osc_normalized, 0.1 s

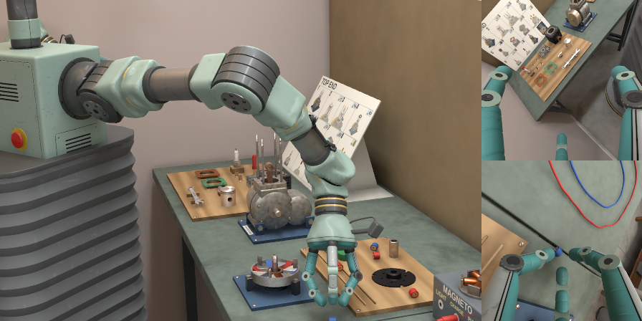R 86 -693 48, -46 -28 -84, -81 53 27, 25, tips 0 -20 147, 17 10 147, -18 11 146. L 397 212 307, 30 -69 -66, -92 -40 0, 142, tips 0 82 147, 71 -41 147, -71 -41 147. Base. Camera -1007 -1310 669, 77 57 -28, 59 -81 -4

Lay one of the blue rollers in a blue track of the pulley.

[-0.017, -0.010, -0.035, 0.000, 0.001, 0.007, 0.65, 0.000, 0.000, 0.000, 0.000, 0.000, 0.000, 0.000, 0.000, 0.000, 0.000, 0.000, 0.000, 0.000, 0.000, 0.000, -1.00, 0.000, 0.000, 0.000, 0.000, 0.000, 0.000, 0.000, 0.000, 0.000, 0.000, 0.000, 0.000]
